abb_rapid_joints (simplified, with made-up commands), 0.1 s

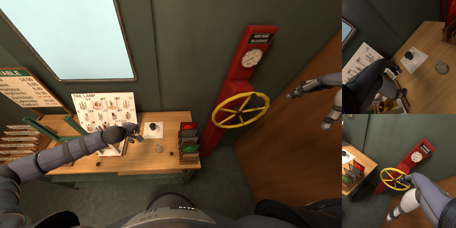R joints -20 77 70 132 93 -104 30, 330 -400 532, 0 0 -100, 100 0 0, 96, tips 15 -12 123, 21 106 124, 4 106 125, -13 107 122, -28 104 102. L joints 39 54 -69 120 22 -66 58, 468 192 172, 1 6 -100, -98 21 0, 48, tips 15 -15 125, 24 -78 125, 6 -78 125, -10 -40 66, -22 -39 59. Torso joints 881. Base. Camera 127 -3 769, 65 -3 -76, -5 -100 0
T_ROB_R: MoveAbsJ [-20.2,76.6,70.2,132.2,93.0,-104.0,30.5], v10, fine, tool0;
T_ROB_R: g_MoveTo 96.0;
T_ROB_R: Set_thumb [15.0,-12.1,123.0];
T_ROB_R: Set_index [21.1,105.7,124.2];
T_ROB_R: Set_middle [4.0,106.3,125.3];
T_ROB_R: Set_ring [-12.5,106.6,121.7];
T_ROB_R: Set_little [-28.1,104.4,102.2];
T_ROB_L: MoveAbsJ [39.4,54.1,-69.0,120.1,22.4,-65.6,57.5], v10, fine, tool0;
T_ROB_L: g_MoveTo 48.0;
T_ROB_L: Set_thumb [15.3,-15.3,124.6];
T_ROB_L: Set_index [24.0,-78.2,125.0];
T_ROB_L: Set_middle [6.2,-78.4,125.1];
T_ROB_L: Set_ring [-10.0,-40.0,65.9];
T_ROB_L: Set_little [-21.7,-39.1,59.4];
Set_torso [881.3];
Set_base [0.0,0.0,0.0];

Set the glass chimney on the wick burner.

T_ROB_R: Set_thumb [14.9,-12.0,123.1];
T_ROB_R: Set_index [21.1,105.6,124.3];
T_ROB_L: MoveAbsJ [39.1,47.2,-72.1,118.2,18.5,-66.6,59.2], v400, fine, tool0;
T_ROB_L: g_MoveTo 47.7;
T_ROB_L: Set_thumb [15.7,-15.4,124.6];
T_ROB_L: Set_index [24.0,-77.8,125.1];
T_ROB_L: Set_middle [6.2,-78.5,125.1];
T_ROB_L: Set_ring [-10.0,-40.0,66.3];
T_ROB_L: Set_little [-21.5,-39.0,59.4];
